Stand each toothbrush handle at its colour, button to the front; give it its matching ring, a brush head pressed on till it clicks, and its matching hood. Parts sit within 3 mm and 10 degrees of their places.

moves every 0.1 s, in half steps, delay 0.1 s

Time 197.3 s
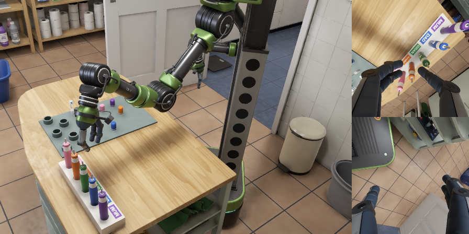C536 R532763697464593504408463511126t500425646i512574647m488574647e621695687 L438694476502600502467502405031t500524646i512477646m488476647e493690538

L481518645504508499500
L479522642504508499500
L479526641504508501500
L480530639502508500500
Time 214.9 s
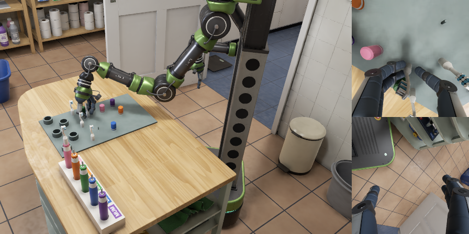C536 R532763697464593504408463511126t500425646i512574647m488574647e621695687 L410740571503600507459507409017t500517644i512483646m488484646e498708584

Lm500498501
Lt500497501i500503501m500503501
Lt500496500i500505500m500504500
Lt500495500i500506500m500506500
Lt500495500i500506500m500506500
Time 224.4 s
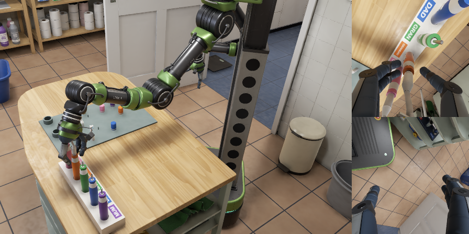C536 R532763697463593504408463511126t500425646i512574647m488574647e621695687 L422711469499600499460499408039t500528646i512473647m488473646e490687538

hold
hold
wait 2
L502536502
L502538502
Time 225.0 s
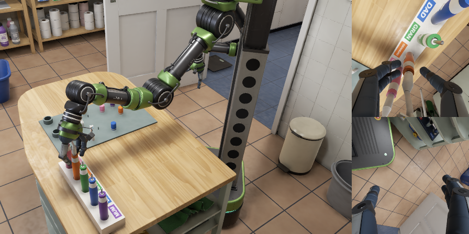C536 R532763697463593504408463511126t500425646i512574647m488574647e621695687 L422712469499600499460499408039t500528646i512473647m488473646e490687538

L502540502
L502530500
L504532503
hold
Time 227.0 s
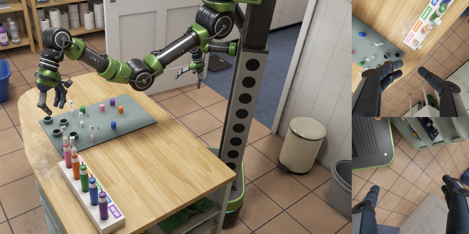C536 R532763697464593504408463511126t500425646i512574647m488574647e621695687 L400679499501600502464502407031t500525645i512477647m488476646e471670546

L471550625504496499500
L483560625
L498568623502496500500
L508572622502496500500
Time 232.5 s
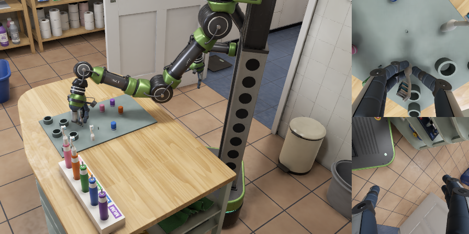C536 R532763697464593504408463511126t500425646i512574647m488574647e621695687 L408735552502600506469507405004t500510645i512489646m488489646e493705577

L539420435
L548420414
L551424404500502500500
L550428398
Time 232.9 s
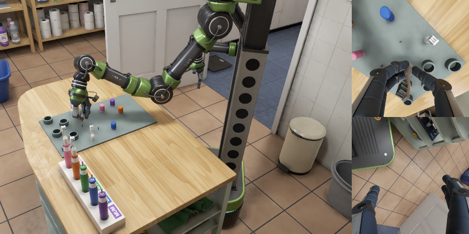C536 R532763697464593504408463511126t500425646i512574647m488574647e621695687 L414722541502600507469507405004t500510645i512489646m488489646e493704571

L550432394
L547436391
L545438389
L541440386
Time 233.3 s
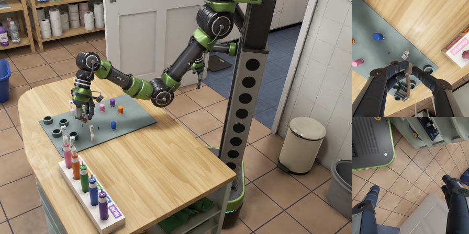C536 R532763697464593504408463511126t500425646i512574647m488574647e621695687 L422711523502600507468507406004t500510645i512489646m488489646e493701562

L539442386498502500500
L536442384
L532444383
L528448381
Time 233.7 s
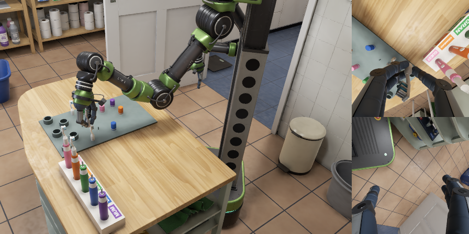C536 R532763697464593504408463511126t500425646i512574647m488574647e621695687 L428702503502600506467507406004t500510645i512489646m488489646e491696551

L526452378
L522454376498502502500
L519458375
L515464375
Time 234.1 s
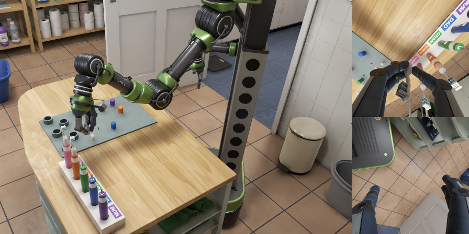C536 R532763697464593504408463511126t500425646i512574647m488574647e621695687 L432694482502600506467507406004t500510645i512489646m488489646e490687538

L510474376
L507490386
L505506402
L503522432
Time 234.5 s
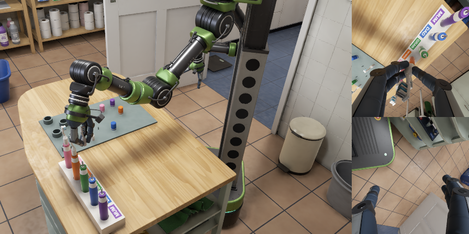C536 R532763697464593504408463511126t500425646i512574647m488574647e621695687 L433690462502600506466506406004t500510645i512489646m488489646e490676527

L501530462500502502500
L502526486
L500516498
hold
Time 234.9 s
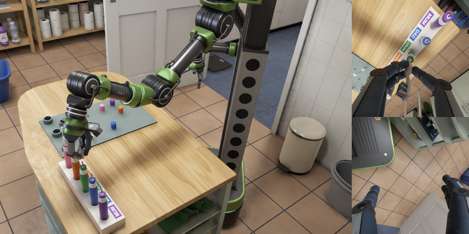C536 R532763697464593504408463511126t500425646i512574647m488574647e621695687 L433695454502600506465507406004t500510645i512489646m488489646e491675525

L502502502
hold
hold
hold
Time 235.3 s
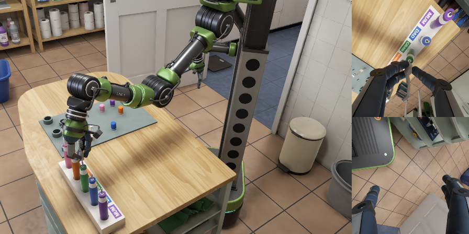C536 R532763697464593504408463511126t500425646i512574647m488574647e621695687 L433696454501600506465506406004t500510645i512489646m488489646e491676526

hold
hold
hold
L501496504
hold
hold
hold
L504498503
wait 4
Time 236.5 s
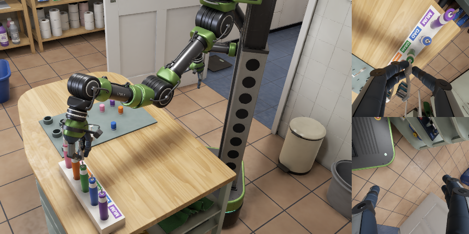C536 R532763697464593504408463511126t500425646i512574647m488574647e621695687 L433696455501600506465506406004t500510645i512489646m488489646e491676526

Lt500493497i500508497m500507498
Lt500490496i500510496m500509497
L502500500502498500500
L502504500t500489495i500510496
L502508500
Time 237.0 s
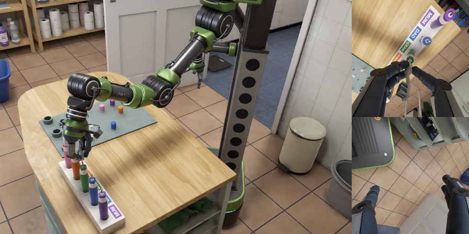C536 R532763697464593504408463511126t500425646i512574647m488574647e621695687 L433696455501600507466507406003t500510645i512489646m488489646e491676525

L502510502
L502512502
L502512502
L504512503498500502500
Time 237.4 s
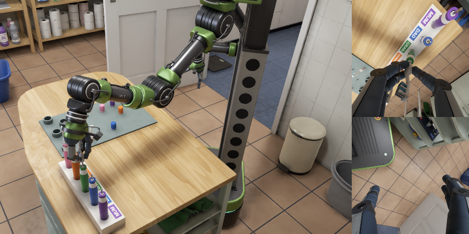C536 R532763697464593504408463511126t500425646i512574647m488574647e621695687 L433699455501600507466507406003t500510644i512489646m488489646e491676526

L504510503
L504510503496500503500
L503510504494500503500
L503512504494500503500
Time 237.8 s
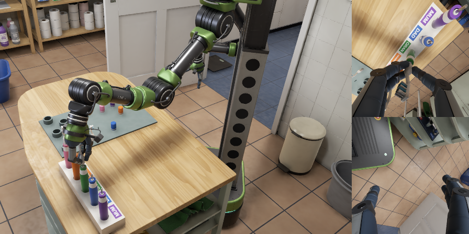C536 R532763697464593504408463511126t500425646i512574647m488574647e621695687 L433700455500600505466505406003t500509644i512489646m488489646e492679527

L501516504
L502518502496500499500
hold
hold
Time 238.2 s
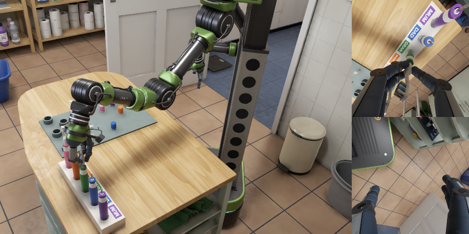C536 R532763697464593504408463511126t500425646i512574647m488574647e621695687 L433702455499600502466502406003t500509644i512489646m488489646e493681528

L502506502
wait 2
L502502502t500495498i500506498m500505498
L502498502t500499500i500501500m500501500
L502502502t500501500i500499500m500499500
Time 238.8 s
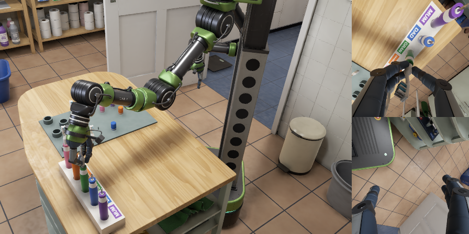C536 R532763697464593504408463511126t500425646i512574647m488574647e621695687 L433702455499600502466502406004t500510644i512489647m488489646e493681528

L502508502t500502500i500497500m500497500
L503518504498500500500t500503500i500496500m500496500
L503526504t500508500i500493500m500493500
L503528504496502499500t500517500i500486500m500486500
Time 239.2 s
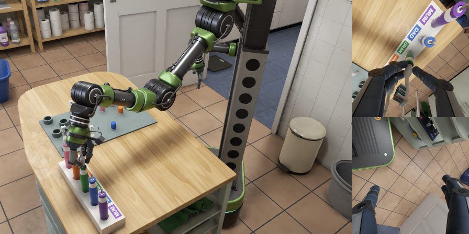C536 R532763697464593504408463511126t500425646i512574647m488574647e621696687 L433705455500600502466501406013t500514645i512484647m488484646e493682529

L501528504t500514501
L501528504
L502524502
L502520500
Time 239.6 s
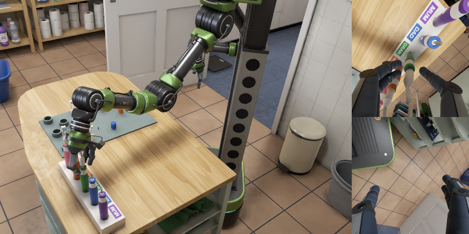C536 R532763697464593504408463511126t500425646i512574647m488574647e621695687 L433710455500600500465500406038t500528646i512473647m488473646e494685531

L504518501
L504518501
L504522503
L502526502
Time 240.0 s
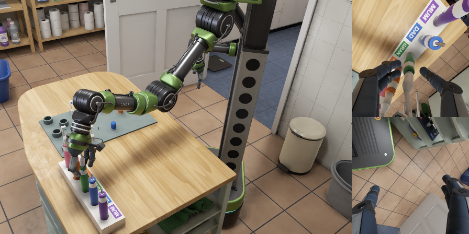C536 R532763697464593504408463511126t500425646i512574647m488574647e621695687 L433711455499600500465499406039t500528646i512472647m488472646e495685531

L502530502
L502536502
L501538504
L502532502
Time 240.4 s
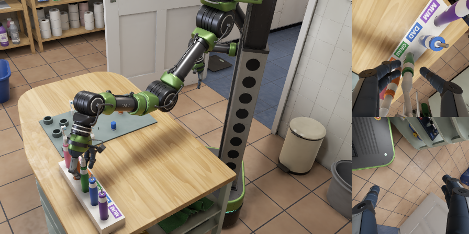C536 R532763697464593504408463511126t500425646i512574647m488574647e621695687 L433713455499600500465499406039t500528646i512472647m488472646e495685531

L501532504
hold
hold
hold
hold
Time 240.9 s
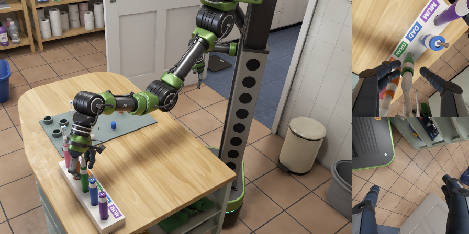C536 R532763697464593504408463511126t500425646i512574647m488574647e621695687 L433713455499600499465499406039t500528646i512472647m488472646e495685531

hold
L504502503t500499500i500501500
L502470502t500495498i500504499m500503499
L500434502t500497500i500503500m500503500
L497396504t500497500i500502500m500502500
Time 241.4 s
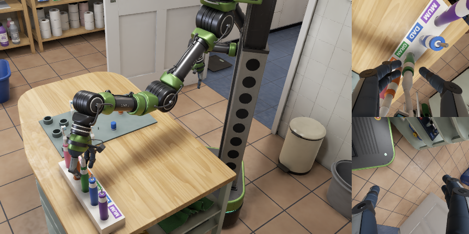C536 R532763697464593504408463511126t500425646i512574647m488574647e621696687 L433710455500600501465501406033t500525645i512475646m488474646e494684531

L492372511t500493499i500505499m500505499
L485366522500498500500t500499500i500501500m500501500
L469374534t500495498i500505499m500505499
L453388548500496500500t500503501i500499501m500500501
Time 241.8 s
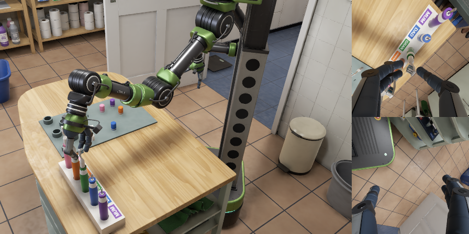C536 R532763697464593504408463511126t500425646i512574647m488574647e621695687 L429686458500600500466500406025t500520644i512479646m488478646e489676528

L438412571502496498500
L430436588502494498500m500498501
L430468606504494499500i500499500
L436496615504494501500t500501500
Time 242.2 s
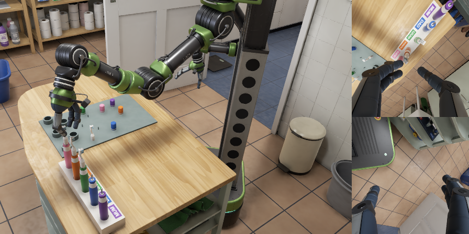C536 R532763697464593504408463511126t500425646i512574647m488574647e621695687 L419677471501600501469502405030t500524645i512477647m488477647e480669532

L448520618504494501500
L462538620502494500500
L478554620502494498500
L492562618502494498500
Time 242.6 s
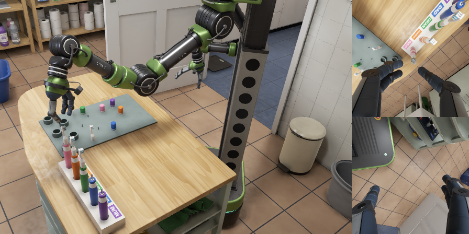C536 R532763697464593504408463511126t500425646i512574647m488574647e621695687 L411682490500600503472503404031t500524645i512477647m488477647e476675543

L507570616504494499500
L518574611504494499500
L528580607504494499500
L535582601
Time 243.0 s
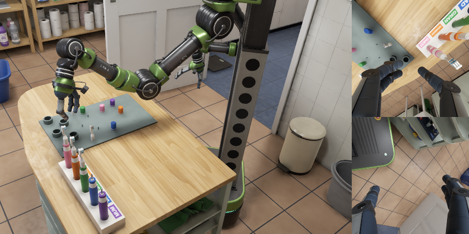C536 R532763697464593504408463511126t500425646i512574647m488574647e621695687 L413696512501600505476505403031t500524645i512477647m488477647e480688554

L541584598502496498500
L544584591502496498500
L544582578
L540574564502496500500
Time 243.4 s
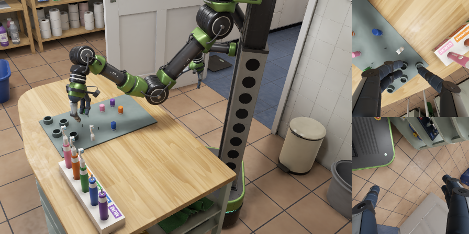C536 R532763697464593504408463511126t500425646i512574647m488574647e621695687 L420709525502600506478506403031t500524645i512477647m488477647e490700564

L530560544502498500500
L521546527
L510530513
L505518505
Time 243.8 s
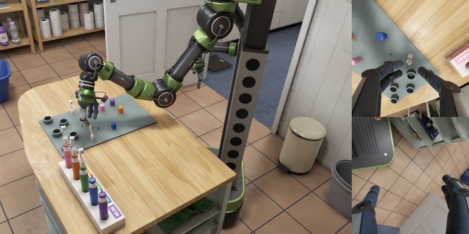C536 R532763697464593504408463511126t500425646i512574647m488574647e621695687 L423718531501600506479507403031t500524645i512477647m488477647e497705568

L502508502
hold
hold
hold
L504510501
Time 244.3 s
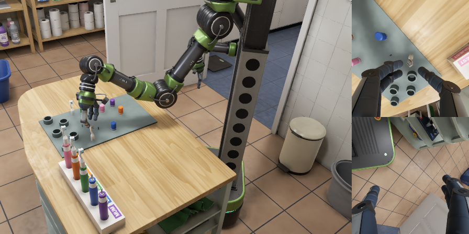C536 R532763697464593504408463511126t500425646i512574647m488574647e621695687 L423719531501600507479507403031t500524645i512477647m488477647e497706569

L504524501
L504550501
L502568500t500496500i500504500m500504500
L502578500t500498499i500502499m500502499
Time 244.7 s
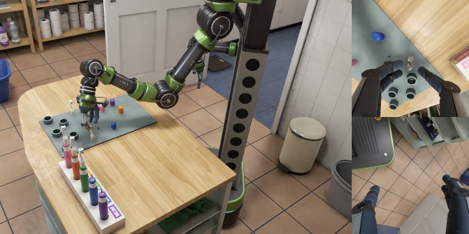C536 R532763697464593504408463511126t500425646i512574647m488574647e621695687 L424728531502600507479507403028t500523645i512478647m488478647e500707569

L502576500t500494499i500505499m500505499
L502562500t500499500i500501500m500501500
L504546501t500497500i500502500m500502500
L502528502t500500501i500501501m500501501
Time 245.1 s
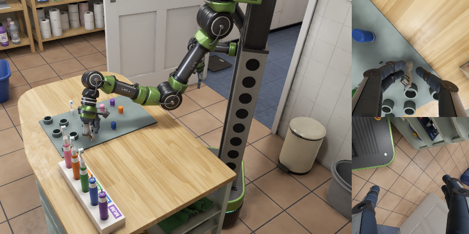C536 R532763697464593504408463511126t500425646i512574647m488574647e621695687 L424738531502600507479507403023t500520645i512480646m488480646e503710571

L502516502t500499500i500501500m500501500
Lt500501500i500499500m500499500
L502500500t500500501i500501500m500501500
hold
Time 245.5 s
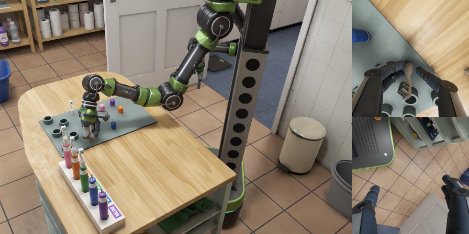C536 R532763697464593504408463511126t500425646i512574647m488574647e621695687 L424740531501600507479507403022t500520646i512481646m488481646e504710571

Lt500495500i500504500m500504500
Lt500494499i500505500m500505500
Lt500494499m500505500
Lt500495500i500505500m500505500
Lt500496500i500505500m500505500
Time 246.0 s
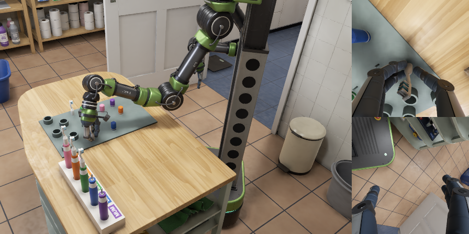C536 R532763697464593504408463511126t500425646i512574647m488574647e621695687 L424740531501600507479507403010t500513645i512486646m488487647e504710571

Lt500496500i500505500m500505500
Lt500499500i500501500m500501500
Lt500496499i500502499m500502499
Lt500493497i500504498m500505498
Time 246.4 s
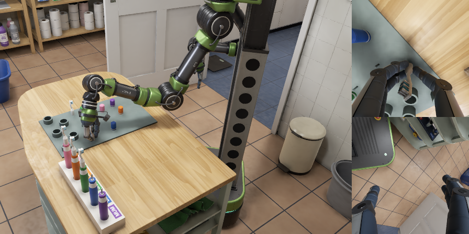C536 R532763697464593504408463511126t500425646i512574647m488574647e621695687 L424740531501600507479507403007t500512646i512488647m488488647e504710571

Lt500491496i500506497m500507497
hold
Li500507497m500507497
hold
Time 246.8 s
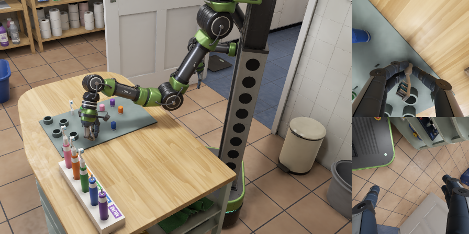C536 R532763697464593504408463511126t500425646i512574647m488574647e621695687 L424740531501600507479507403004t500510645i512489646m488489646e504710571

Li500507498
hold
hold
hold
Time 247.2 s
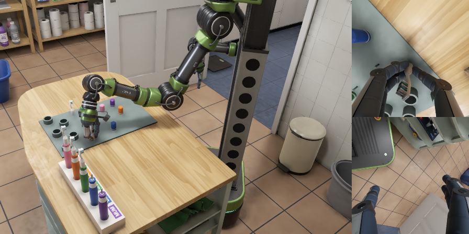C536 R532763697464593504408463511126t500425646i512574647m488574647e621695687 L424740531501600507479507403004t500510645i512489647m488489646e504710571

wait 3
L502486500
L502472498
L505450491
L513436480
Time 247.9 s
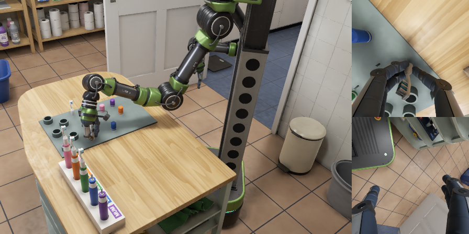C536 R532763697464593504408463511126t500425646i512574647m488574647e621695687 L424736530501600507479507403004t500510645i512489647m488489646e503709570

L526424455
L539420433502502500500
L546422411502504500500
L550426400
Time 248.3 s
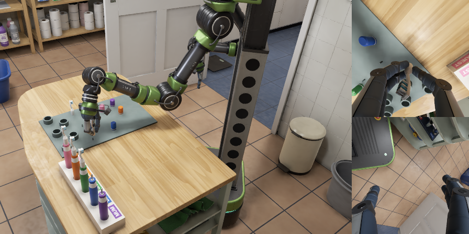C536 R532763697464593504408463511126t500425646i512574647m488574647e621695687 L429724521501600507478507403004t500510645i512489647m488489646e501707565

L548430393500504498500
L547434391500504498500
L543436389500506500500
L539440388500506500500
